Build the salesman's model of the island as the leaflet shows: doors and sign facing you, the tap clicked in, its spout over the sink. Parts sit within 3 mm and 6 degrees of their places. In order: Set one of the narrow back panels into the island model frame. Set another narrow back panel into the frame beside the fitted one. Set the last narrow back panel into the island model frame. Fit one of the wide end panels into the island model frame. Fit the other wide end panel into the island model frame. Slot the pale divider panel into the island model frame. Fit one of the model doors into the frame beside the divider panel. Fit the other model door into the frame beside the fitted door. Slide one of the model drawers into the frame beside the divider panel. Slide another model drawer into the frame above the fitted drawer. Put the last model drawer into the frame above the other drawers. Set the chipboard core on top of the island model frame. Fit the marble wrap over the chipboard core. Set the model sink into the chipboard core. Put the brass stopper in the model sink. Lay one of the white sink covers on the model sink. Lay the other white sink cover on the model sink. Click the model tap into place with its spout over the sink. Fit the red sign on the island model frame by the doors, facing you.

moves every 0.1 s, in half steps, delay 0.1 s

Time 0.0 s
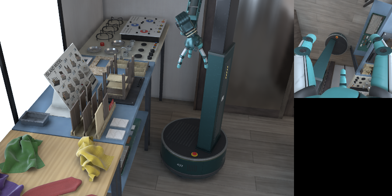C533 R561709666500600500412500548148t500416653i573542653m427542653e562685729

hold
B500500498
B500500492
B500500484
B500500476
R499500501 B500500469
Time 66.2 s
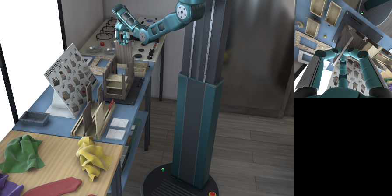C533 R462720739501600501482501402001t500487653i506503649m495503650e502675672

R500578500
R500558500
R500538500
R501524499t500521488i480489485m521488484
R501510499t500508497i493496496m508496496
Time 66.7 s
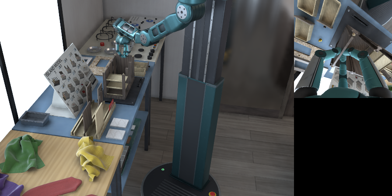C533 R462737739501600501482501402001t500487653i506503649m495503650e503676672

Rt500499500i501500500m499500500
Rt500499500
Rt500499499i501501499m499501499
Rt500499499i502501499m498501499
Rt500496499i505503500m494503500
R500500500t500495499i507504502m491505501
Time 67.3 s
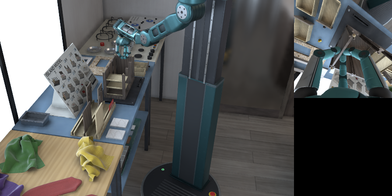C533 R462738739501600501482501402007t500483653i508505649m492505651e503676672

Rt500497500i507504503
Rt500500501
Rt500501500m498501501
Rt500501500i502501501
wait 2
R500480500
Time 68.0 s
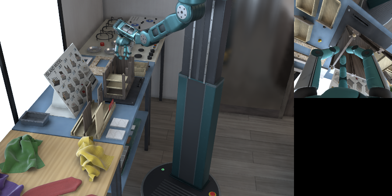C533 R462738739501600501482501402022t500480653i516509652m483510652e503676672

R499462499500498500500t500497500i503502500m498501500
R499464493500494500500
R497476483499490501500m498501500
R489484458496482504500
R481486432496476507500
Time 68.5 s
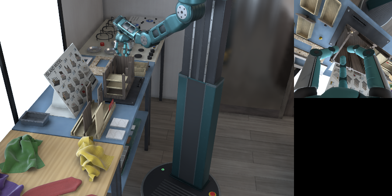C533 R462731737500600501486501401027t500478653i519511652m482511652e504678670

R476492411494470508500
R474496402493468507500
R472500398493468507500
R472500398494468508500
R472502401494468508500
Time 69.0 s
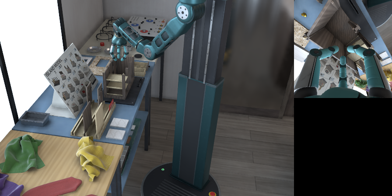C533 R455729714494600495513496401028t500477653i519511652m481511652e508690657

R471500399491468508500
R471500399491468508500
R472500398493468507500
R472502398493468507500
R471500399491468508500
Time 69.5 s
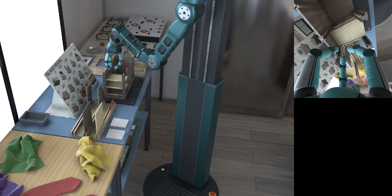C533 R448729686489599487543493410028t500477653i519511652m481511652e513698644

R471500399493468510500
R471502399494468508500
R472504398493468507500
R471506399493468507500
R471508399493468510500
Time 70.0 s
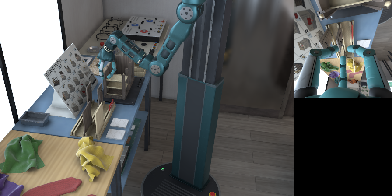C533 R440730657488597478568492428028t500477653i519511652m481511652e515701635

R472510401493468510500
R472510401491468508500
R471510399493468507500
R471512399494468508500
R471512399493468510500
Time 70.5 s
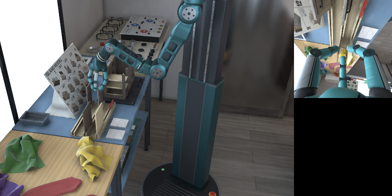C533 R431733627489594468589495455028t500477653i519511652m481511652e514701627

R471510402493468510500
R474510408493470507500
R481508426494478506500
R486504449496484504500
R493502476
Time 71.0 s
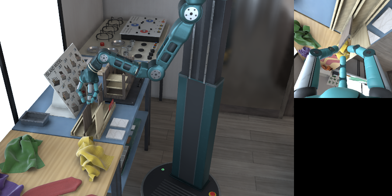C533 R425736603492592461598499480028t500477653i519511652m481511652e510700622

hold
hold
hold
R500500500
R500510500
